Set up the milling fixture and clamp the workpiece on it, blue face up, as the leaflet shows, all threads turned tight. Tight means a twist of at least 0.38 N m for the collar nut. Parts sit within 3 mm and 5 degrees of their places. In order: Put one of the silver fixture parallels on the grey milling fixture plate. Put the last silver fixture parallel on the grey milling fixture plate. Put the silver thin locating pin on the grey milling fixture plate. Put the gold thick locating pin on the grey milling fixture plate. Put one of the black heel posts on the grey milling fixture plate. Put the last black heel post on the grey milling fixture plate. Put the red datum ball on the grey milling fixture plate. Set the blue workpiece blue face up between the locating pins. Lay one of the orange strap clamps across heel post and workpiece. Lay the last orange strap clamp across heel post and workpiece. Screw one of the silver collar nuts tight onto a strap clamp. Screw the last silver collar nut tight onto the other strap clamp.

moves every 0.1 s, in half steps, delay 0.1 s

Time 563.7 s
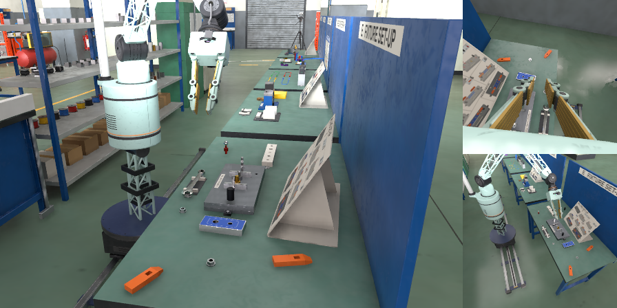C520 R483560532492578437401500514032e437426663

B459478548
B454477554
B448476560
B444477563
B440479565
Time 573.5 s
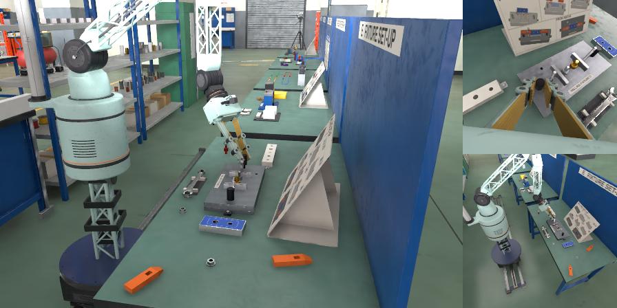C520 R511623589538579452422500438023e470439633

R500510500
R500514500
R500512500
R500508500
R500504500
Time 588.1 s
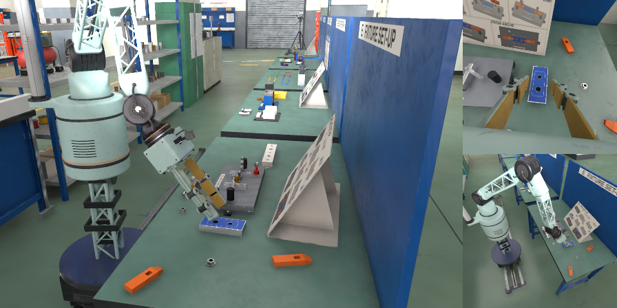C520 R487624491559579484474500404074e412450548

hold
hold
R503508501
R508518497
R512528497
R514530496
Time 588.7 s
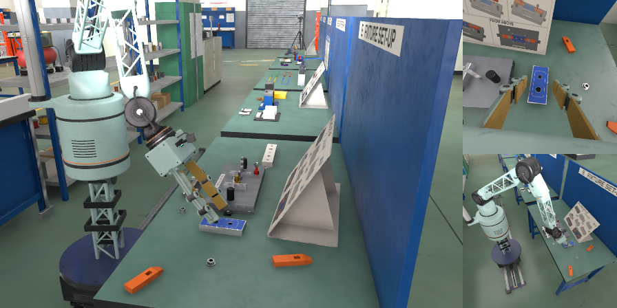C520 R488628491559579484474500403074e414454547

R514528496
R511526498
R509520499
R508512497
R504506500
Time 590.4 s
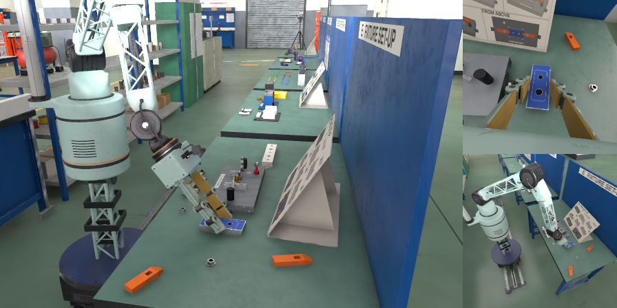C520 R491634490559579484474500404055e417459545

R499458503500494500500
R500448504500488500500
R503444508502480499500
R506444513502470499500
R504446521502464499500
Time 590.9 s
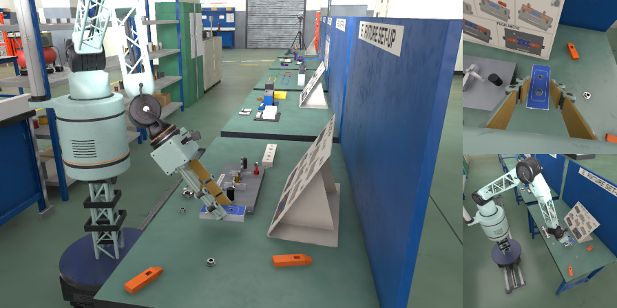C520 R492621492561579492488499401055e413451548

R504452528502464499500
R507458533501464497500
R510462538501464497500
R510468546502464499500
R511474550502462499500
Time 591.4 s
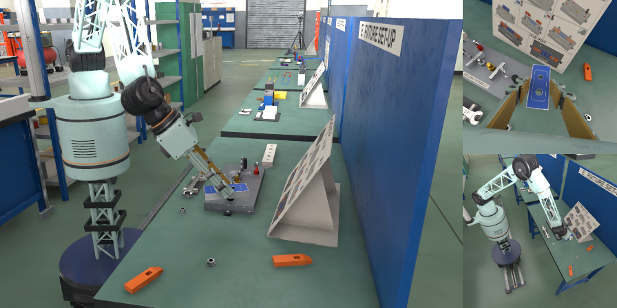C520 R494611501560579511519499402055e410447550

R512480552502462499500
R512486552502464499500
R511490555502464499500
R512494556502464499500
R512496556502464499500
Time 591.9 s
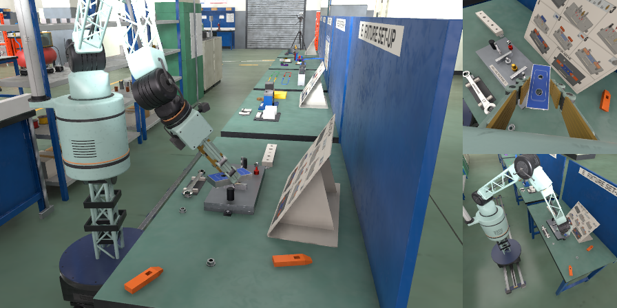C520 R498607517552579532554499416055e415447552

R511498555503464501500
R513498553503464501500
R513500553502464499500
R511500555502464499500
R511502555502464499500
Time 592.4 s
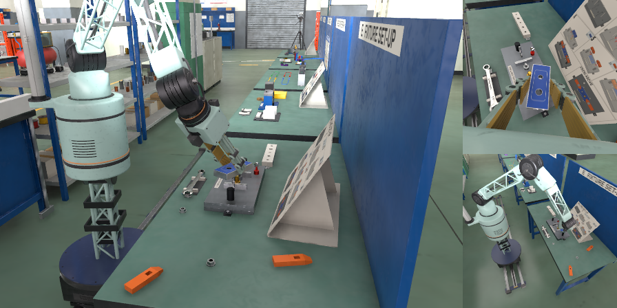C520 R501607532538579548579500439055e424452555

R513504553502464499500
R511504555502464499500
R512506552500466500500
R511508550501468502500
R510512541501472502500
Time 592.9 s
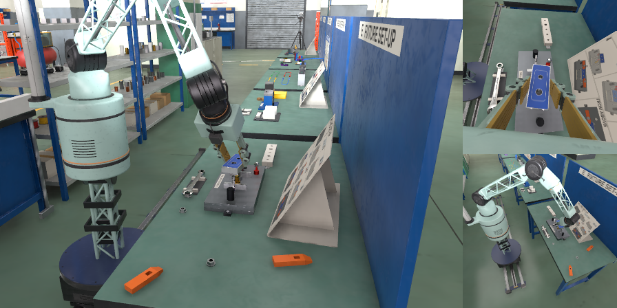C520 R504609546519579558595500468055e435456560

R508512531502478499500
R505518523502486499500
R504528517502494499500
R502530511
R499524503
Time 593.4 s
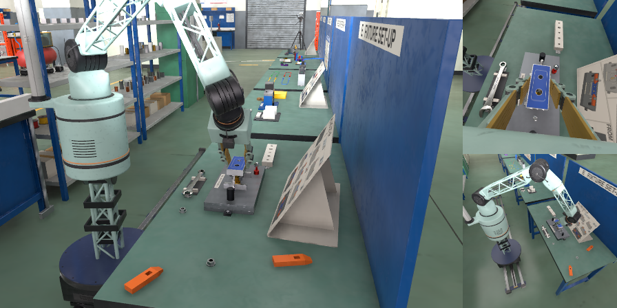C520 R505615553512578561598501480055e441463561

R500512500
R500504500
hold
hold
R499500498
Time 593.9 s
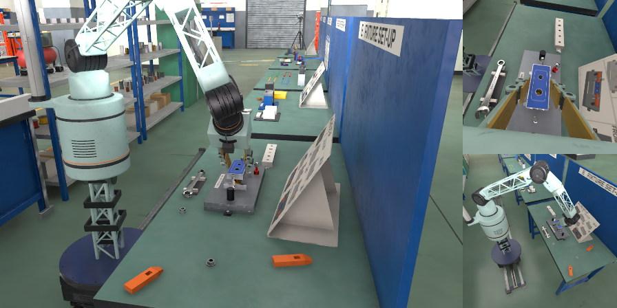C520 R505617553512579561598500480055e442464561

R499502498
R499504498
R500504500
R500504500
R500504500
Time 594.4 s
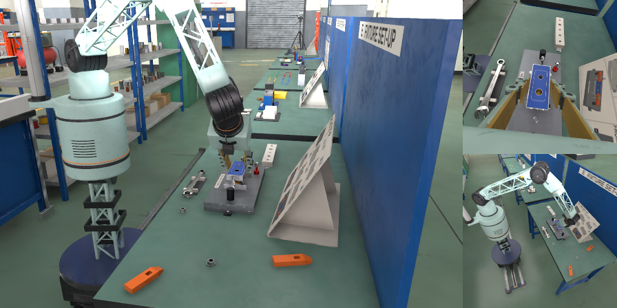C520 R505619553512579561598500480055e442465560

R500508500
R500512500
R499512498
R499508498
R500506500
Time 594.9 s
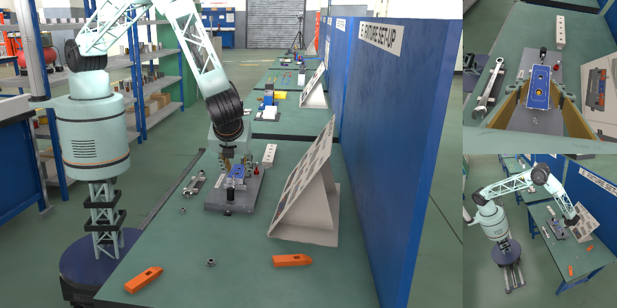C520 R505622552512578561598500480055e442467559

R500504500
hold
hold
hold
hold
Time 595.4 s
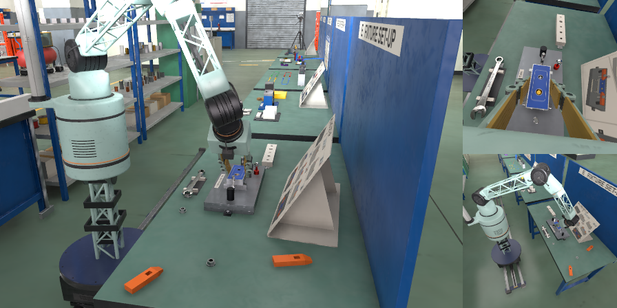C520 R505622553512579560598500480055e443467559

R500502500500500500510
R500502500500500500509
hold
hold
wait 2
R499490498
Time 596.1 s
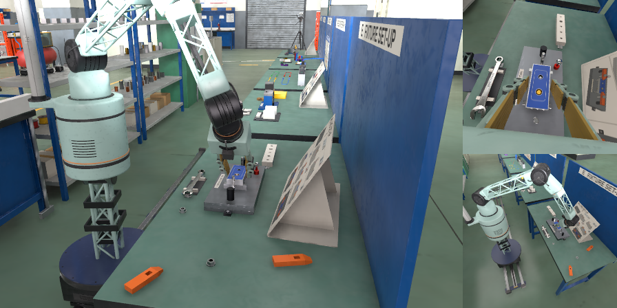C520 R505623553512579560598500480064e443467559

R498474494
R498454489
R498438489500502500500
R504438473500510500500
R513450442500524500500
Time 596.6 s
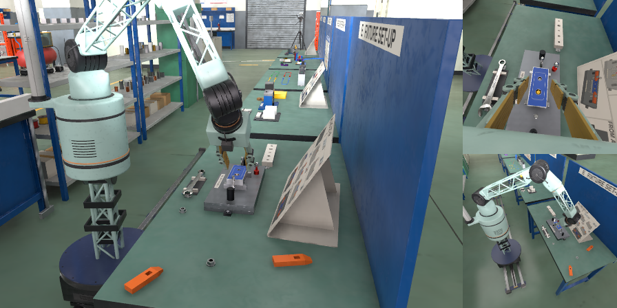C520 R505611550514579560598500478064e438459561

R519472414503532501500
R522484401504534500500
R524494397503534498500
R524500397501536497500
R524502397498536497500
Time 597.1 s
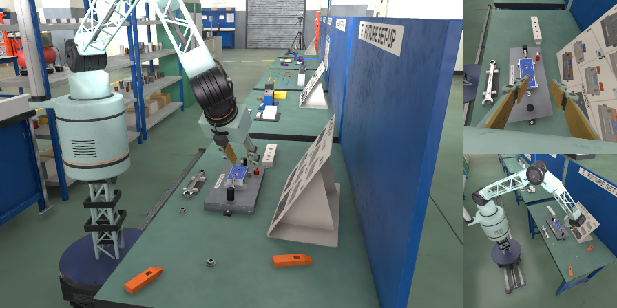C520 R510605526529578555587502451064e430464551

R524502397498538497500
R524502397498538497500
R524502397498538497500
R524502397498538497500
R526502396497538495500
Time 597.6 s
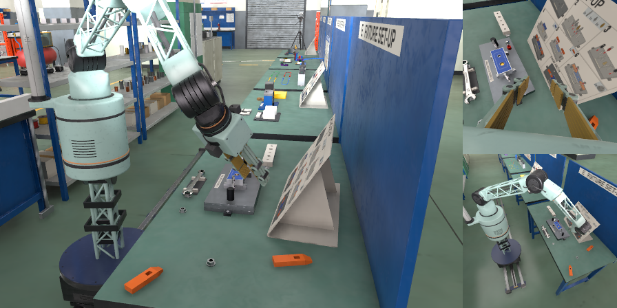C520 R517605497545578543566502425064e425473543

R525502394497538495500
R524504397497538495500
R526508396495538496500
R526510396495538496500
R526522400495538496500
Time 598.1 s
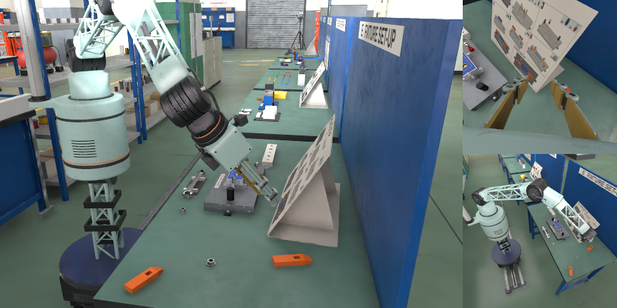C520 R523605469557578526539502408064e422484536

R525536410495538496500
R525544427495534496500
R520548449495528496500
R516548469495520496500
R511548484496512498500
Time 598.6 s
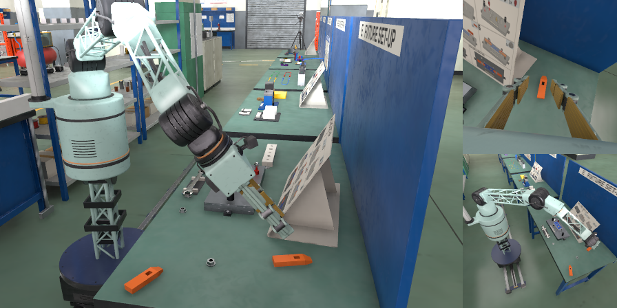C520 R529616450562578510513502401064e423497532

R509544492
R506536498
R504522500
R503508501497502499500
hold
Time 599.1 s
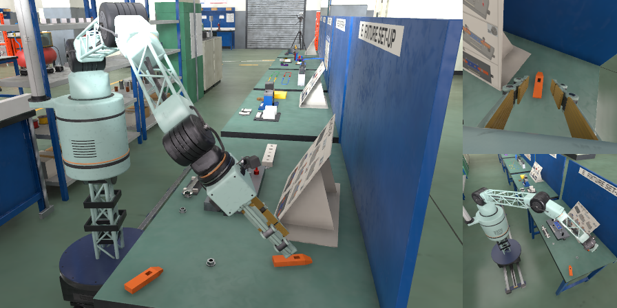C520 R530625448563577506509501400064e425502532

hold
hold
R506510501500500500482
R511520502
R515530505
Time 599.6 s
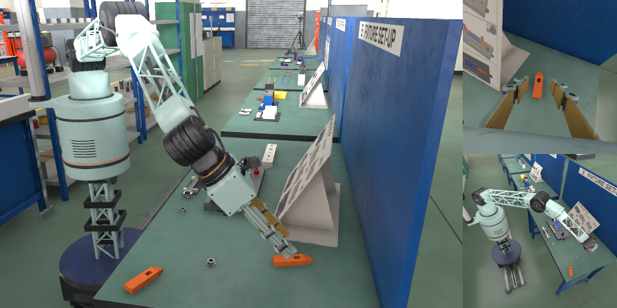C520 R531626448563577506509500400064e426503532

R517532504
R514530500
R512526500
R507518500
R507512500
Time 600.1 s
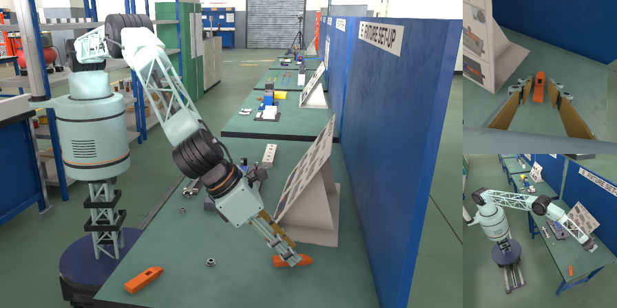C520 R535633449563577506509500400046e428510532

R503506501
hold
R500500500
hold
R500500500500500500476
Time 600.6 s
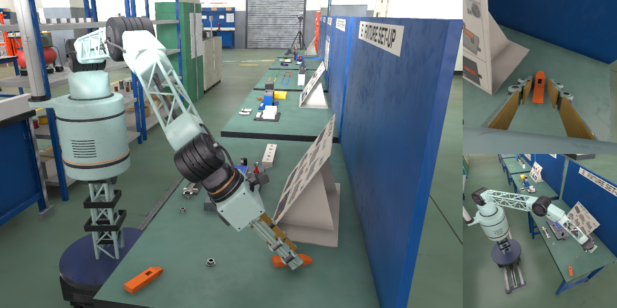C520 R536635449563577506509500400046e428512532

hold
hold
hold
hold
hold
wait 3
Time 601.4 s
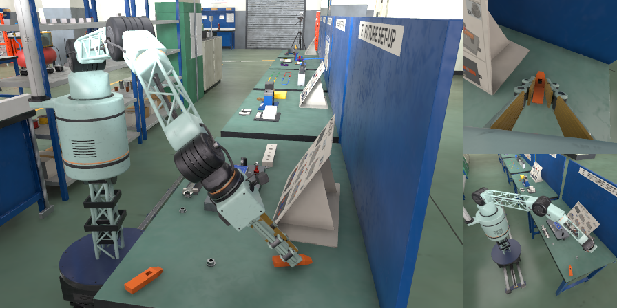C520 R536635449563577506509500400028e428512532

R500500500500500500494
R500498500
R500486500
R500468500500502500500
R500448500502508499500
R498438504504514500500
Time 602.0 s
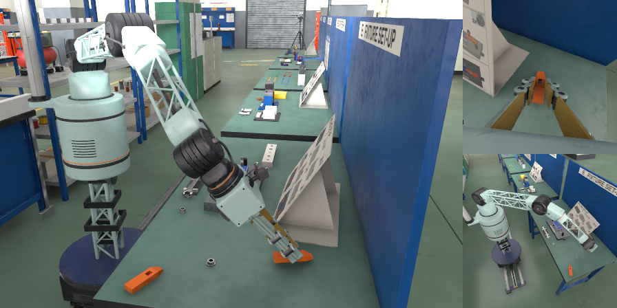C520 R536629449564576504506500400028e428505533

R497430509507522500500
R493424514510528501500
R487424525511532502500
R484430534511532502500
R480438546512532504500
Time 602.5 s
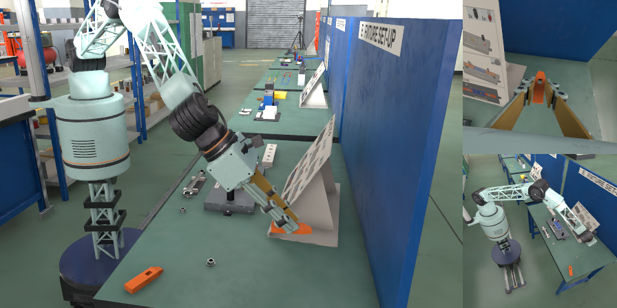C520 R533610454566575491478508403028e426477542

R475450557515532505500
R471462566516532506500
R469472570514530507500
R468484575514530510500
R466494577514532510500
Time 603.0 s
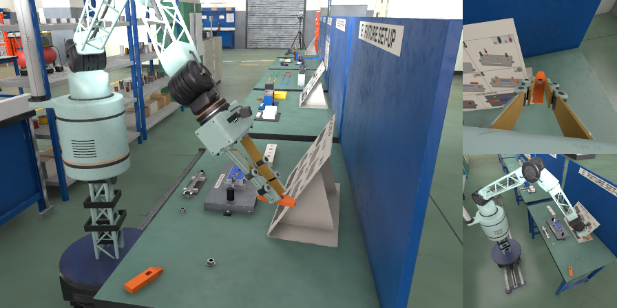C520 R524600471559579480448518417028e425451556

R465498579514532510500
R464500580513532509500
R463500583511532510500
R461504587509534511500
R462504593508534512500
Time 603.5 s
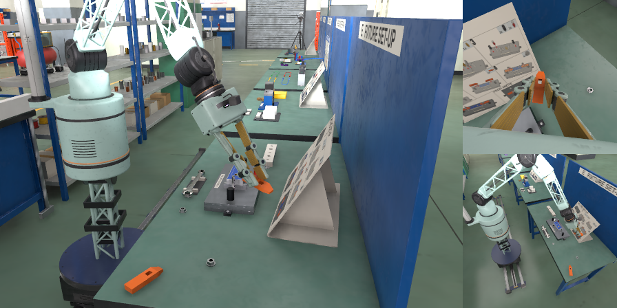C520 R515599490547583472425521437028e427438569

R462506596506534513500
R463510605504534514500
R468512609501534513500
R470516617499532513500
R480512613497530514500
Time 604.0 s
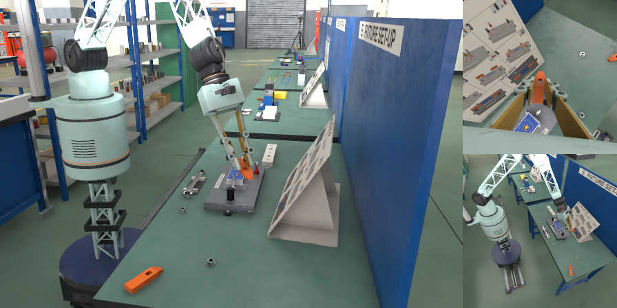C520 R506599519526588461406514468028e435425593

R493508607495530510500
R493510611497528514500
R506504606492526510500
R510504605492526510500
R518504605489526509500
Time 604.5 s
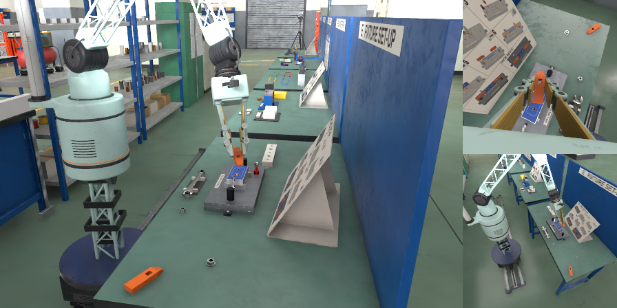C520 R505599545510586451401506491028e445422611

R521506603488526508500
R523510602487524506500
R521512596487522506500
R520516582487520506500
R516522566489516505500
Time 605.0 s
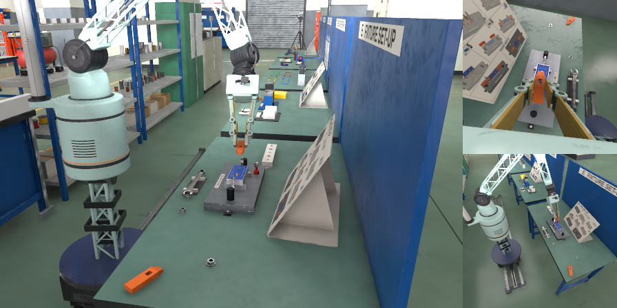C520 R509601572493580440401501514028e461428635

R514530544495508503500
R509536525498504501500
R505532511
R502524503
R500512500
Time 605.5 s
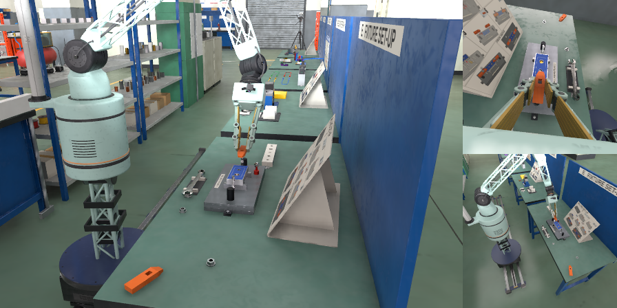C520 R511610581486577437402499520028e472438644

hold
hold
hold
hold
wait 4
R501502502
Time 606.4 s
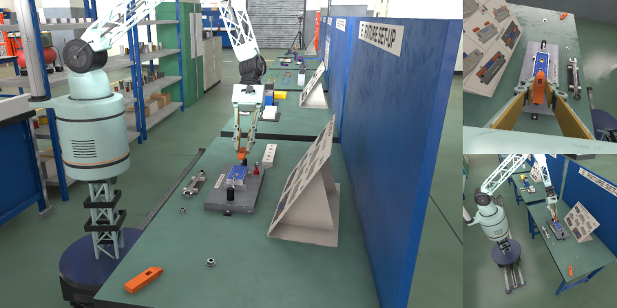C520 R511610581487577438402500520028e472439644

R501504502500498500500
R500504500
R500504500
R500504500
R500504500
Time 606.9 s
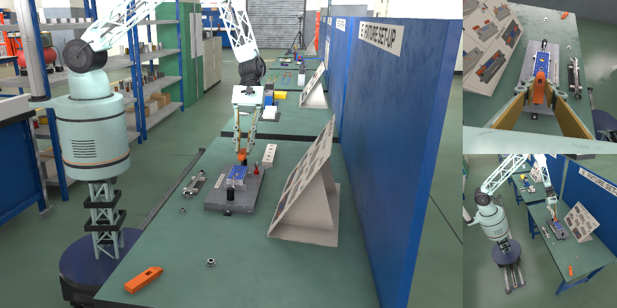C520 R511612581488577438402500519028e473440643

R500508500
R501512502
R501514502
R500514500
R500514500
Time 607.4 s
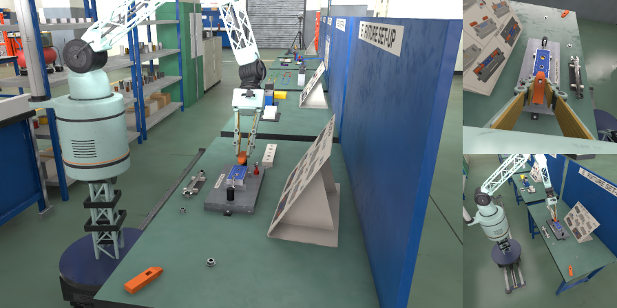C520 R511615581487577438402500519028e475442643

R500512500
R500510500
R500506500
hold
hold
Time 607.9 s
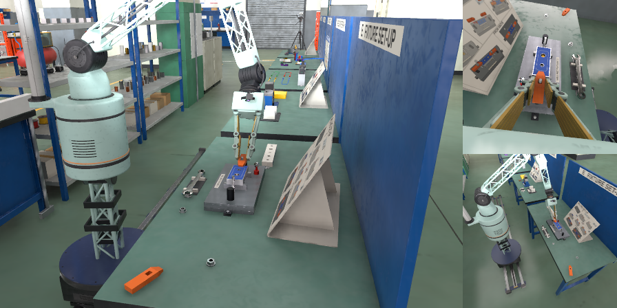C520 R511618581488577438402500519028e476444643

hold
R500502500500500500518
hold
hold
hold
hold
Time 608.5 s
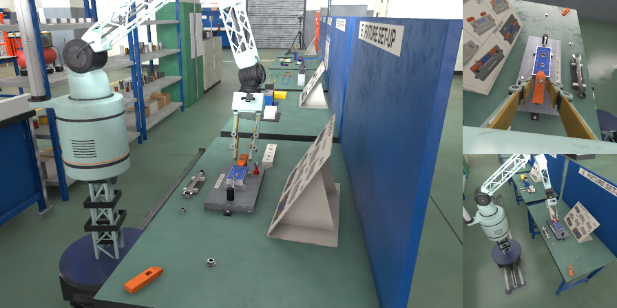C520 R511618581488577437402500519046e476444643

hold
R499490503
R502472506
R498456501500502500500
R492446488500504500500
R481454460500506500500
